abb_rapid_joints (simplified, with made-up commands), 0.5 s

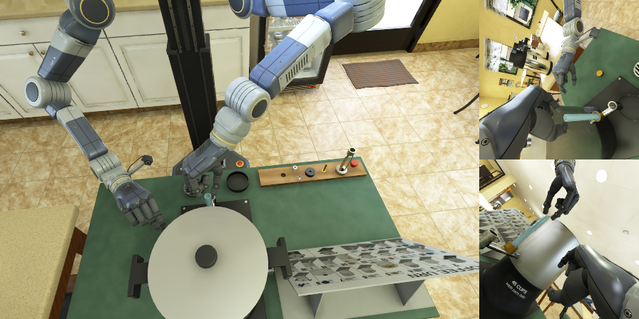R joints 62 45 -110 80 36 20 -1, 568 -82 186, 68 41 -61, 39 50 77, 30, tips 15 15 124, 15 78 125, 7 44 74, -10 40 66, -21 39 59. L joints 36 101 -109 94 -80 27 141, 540 54 291, 42 4 -91, -10 100 0, 10, tips 15 -29 124, 15 -65 126, 6 -44 74, -9 -40 66, -22 -39 59. Torso joints 649. Base. Camera 830 113 807, -59 4 -81, 10 100 -2
T_ROB_R: MoveAbsJ [61.9,45.3,-110.1,80.3,35.6,20.2,-0.8], v10, fine, tool0;
T_ROB_R: g_MoveTo 30.3;
T_ROB_R: Set_thumb [14.6,15.4,124.3];
T_ROB_R: Set_index [14.8,77.6,125.2];
T_ROB_R: Set_middle [6.6,43.9,73.9];
T_ROB_R: Set_ring [-10.1,39.9,65.9];
T_ROB_R: Set_little [-21.3,38.6,59.0];
T_ROB_L: MoveAbsJ [36.5,100.6,-109.3,94.4,-79.6,26.6,140.9], v10, fine, tool0;
T_ROB_L: g_MoveTo 9.9;
T_ROB_L: Set_thumb [15.0,-29.2,124.2];
T_ROB_L: Set_index [15.1,-64.6,125.7];
T_ROB_L: Set_middle [6.5,-43.5,73.9];
T_ROB_L: Set_ring [-9.4,-40.0,65.5];
T_ROB_L: Set_little [-21.6,-39.0,59.2];
Set_torso [649.0];
Set_base [0.0,0.0,0.0];

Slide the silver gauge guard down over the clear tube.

T_ROB_R: g_MoveTo 30.2;
T_ROB_R: Set_thumb [14.7,16.2,124.2];
T_ROB_R: Set_index [14.8,77.2,125.2];
T_ROB_R: Set_middle [6.6,43.9,74.0];
T_ROB_R: Set_ring [-10.2,39.8,65.9];
T_ROB_R: Set_little [-21.2,38.9,58.2];
T_ROB_L: MoveAbsJ [39.2,103.7,-98.4,95.0,-75.5,37.1,139.9], v150, fine, tool0;
T_ROB_L: g_MoveTo 10.2;
T_ROB_L: Set_thumb [15.0,-28.9,124.2];
T_ROB_L: Set_index [15.0,-64.4,125.6];
T_ROB_L: Set_middle [6.4,-43.4,73.9];
T_ROB_L: Set_ring [-9.4,-40.0,65.6];
T_ROB_L: Set_little [-21.5,-39.0,59.2];
Set_base [0.0,0.1,0.0];
